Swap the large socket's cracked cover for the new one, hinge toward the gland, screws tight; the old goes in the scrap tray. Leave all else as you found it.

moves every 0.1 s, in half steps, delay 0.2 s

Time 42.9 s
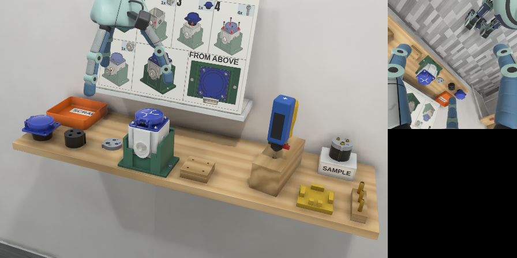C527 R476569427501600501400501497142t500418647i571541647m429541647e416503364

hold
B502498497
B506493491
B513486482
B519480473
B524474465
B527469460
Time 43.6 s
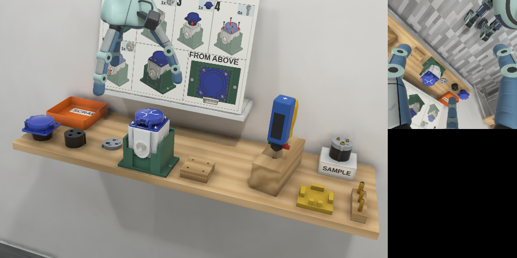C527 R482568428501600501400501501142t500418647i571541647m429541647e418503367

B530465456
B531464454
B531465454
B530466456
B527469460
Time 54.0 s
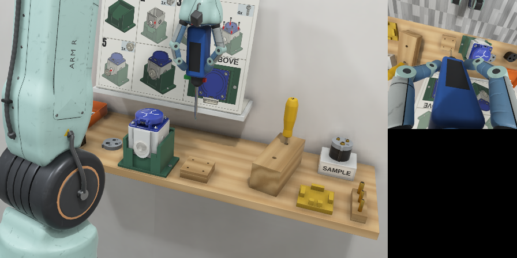C527 R507576473499600499419500558041t500472646i526515647m476514646e464504399

R441490503499494502500
R466494504
hold
hold
hold
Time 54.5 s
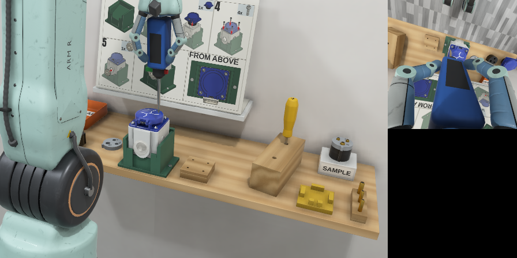C527 R488574474499600499416499554041t500472646i526515647m476514646e461503393

R499512502501500503500
R499526502
R500538504499500502500m532486482
R500542504499502502500
R499536502
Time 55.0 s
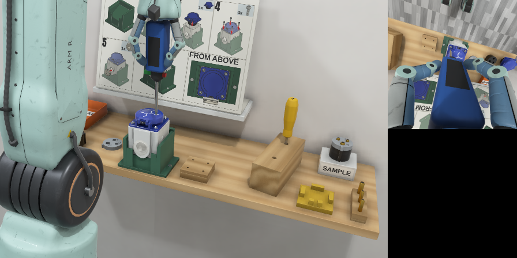C527 R488576474497600499416498554041t500472646i526515647m476514646e461503393

R500526500
R498518499
R500518500
hold
Rt500525488i465480479m530481481
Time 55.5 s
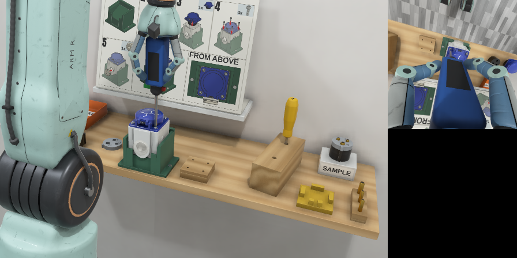C527 R488584475496600499416497554041t500473646i527515647m476514646e462503396

hold
R499516502
hold
R500516500
R502514501
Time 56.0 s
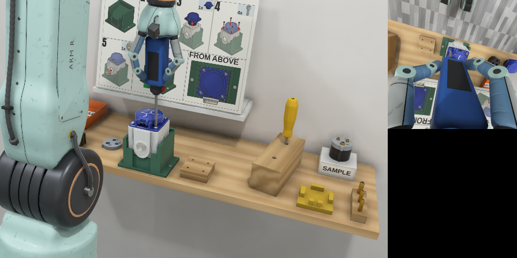C527 R488584475496600499416497554041t500473645i526516646m476514645e462503396

hold
hold
hold
R500516500
R500516500
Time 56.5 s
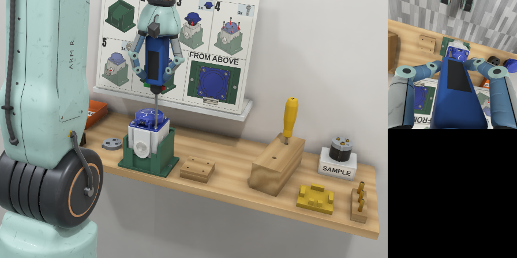C527 R488584475496600499416497554041t500473645i526517646m476514645e462503396

hold
R499516502
hold
R500516500
hold
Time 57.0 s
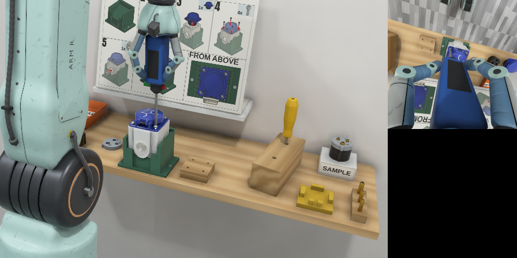C527 R488583475496600499416497554041t500473645i526517646m475513645e462503395

hold
hold
R502516501
hold
hold
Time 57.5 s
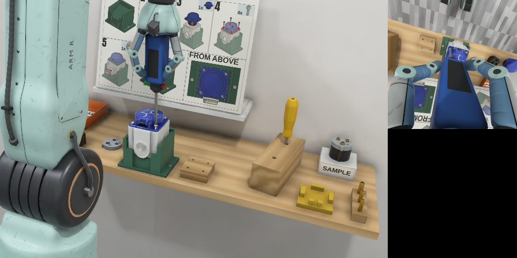C527 R488583475496600499416497554041t500473645i526517646m475513645e462503395

hold
hold
hold
hold
R500506500
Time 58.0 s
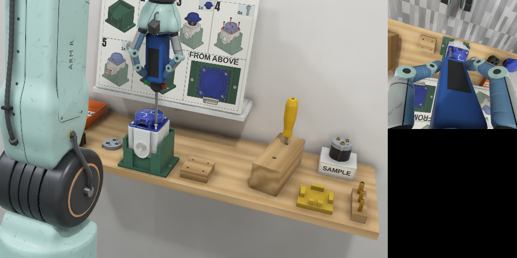C527 R488583475496600499416497554041t500473645i525517646m475513645e462503395

R497494501
R486478504
R472466509
R453472515
R440488521
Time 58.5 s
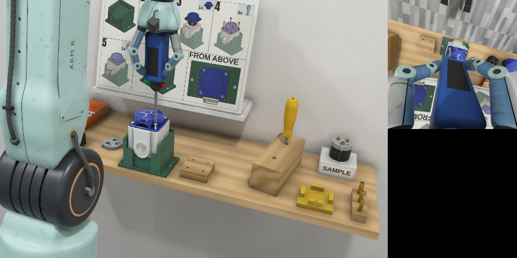C527 R487581475496600499416498554041t500473646i526516646m475513646e462503395

R448496519
R466498511
R484498505
hold
hold
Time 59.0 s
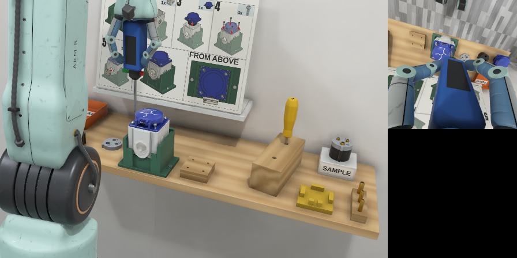C527 R474577479497600499416498554041t500473646i526517646m475513646e462503395

hold
R500512496502498501500
R501526494504498500500
R502530497
R501528498
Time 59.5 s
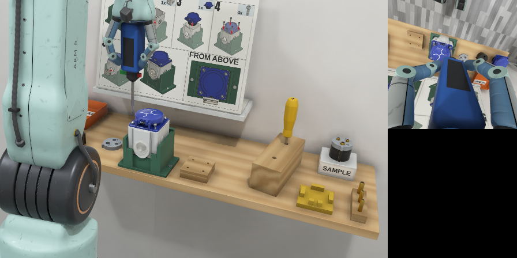C527 R474580479496600500416497554041t500473646i526516646m475513646e462503395

R500524500
R500518500
hold
hold
hold
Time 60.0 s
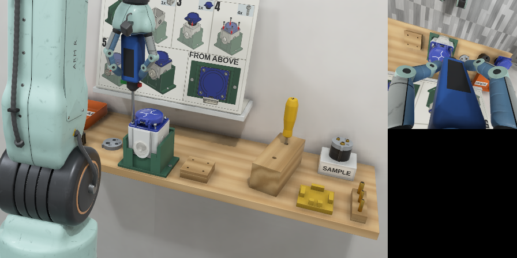C527 R474585479496600501416496554041t500473645i525517646m475513645e462503395

hold
R500512500
hold
R500512500
R500512500
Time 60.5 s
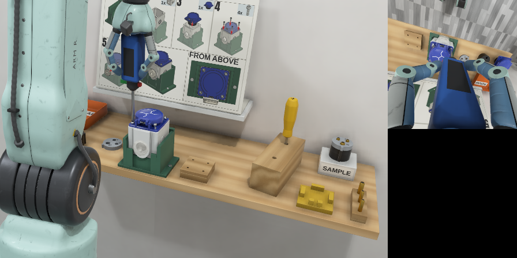C527 R474584479496600501416496554041t500473645i525517646m475513645e462503395

R502512501
R502512501
R500512500
hold
R499512502
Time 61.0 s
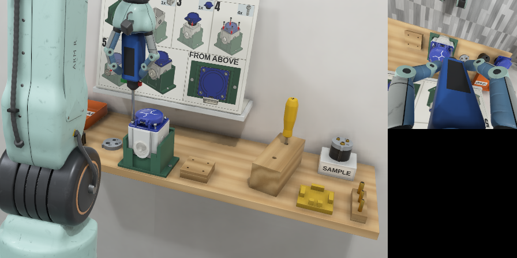C527 R474584479496600501416496554041t500473645i525517646m475513645e462503395

hold
R500512500
hold
hold
hold
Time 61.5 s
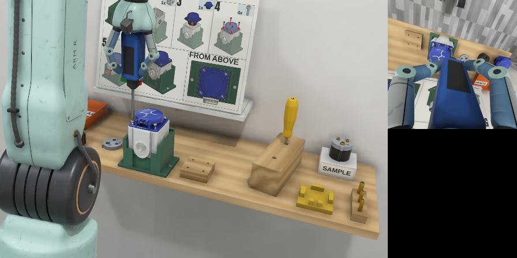C527 R474583479496600501416496554041t500473645i525517646m475513645e462503395

hold
R500514500
R502514501
R501514503
R499514502
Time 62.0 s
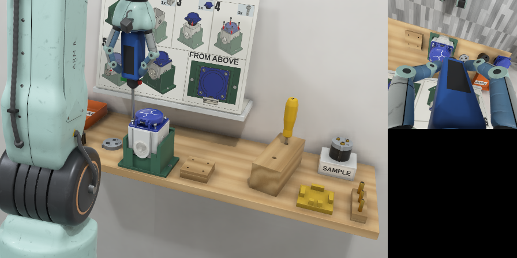C527 R474583479496600501416496554041t500473645i525517646m475513645e462503394

hold
R500516500
hold
hold
R500504500
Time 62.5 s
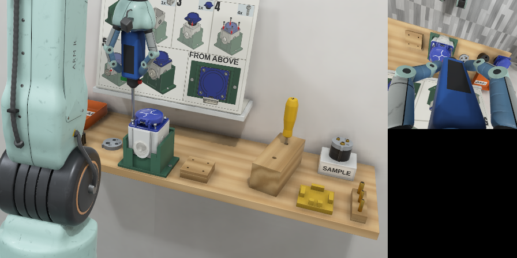C527 R474583479496600501416496554041t500473645i525517646m475513645e462503394

R501490503
R506476515
R509464528
R515474547
R519490559
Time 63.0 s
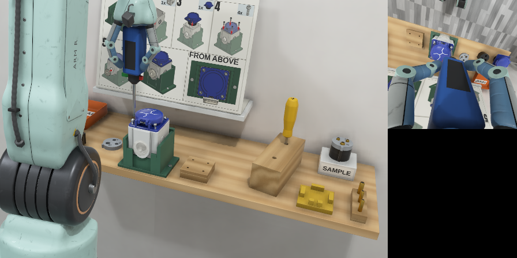C527 R475579481496600501416496554041t500473646i525517646m475512646e462503395

R518498554
R512498536
R506498517
hold
hold
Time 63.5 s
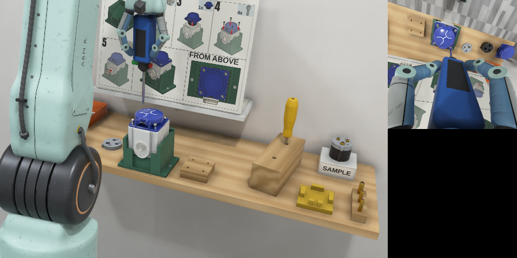C527 R478577493496600500416496553041t500473646i525517646m475512646e464506407

hold
hold
hold
R498512499
R497528498503502499500
R498532499
